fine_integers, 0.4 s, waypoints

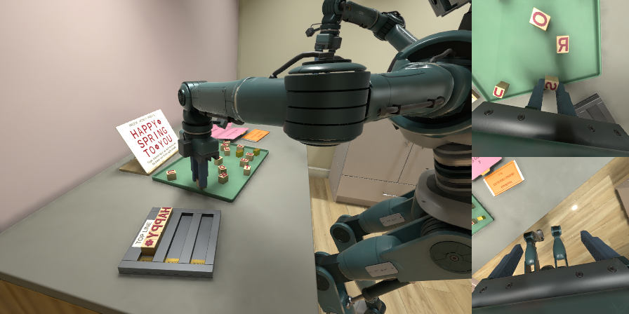R 394 -136 277, 0 0 -100, 0 -100 0, 110. L 438 462 37, 0 1 -100, -98 21 0, 23. Base. Camera 60 784 338, 57 -70 -43, -77 -64 3
39378,-13562,27675,31410,7,3,11000,43824,46235,3705,-19684,24430,81,2275,0,0,0

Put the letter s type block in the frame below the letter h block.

39365,-13561,27684,31410,7,6,11000,41393,49841,6929,-23182,21109,75,1175,-18,-7,1
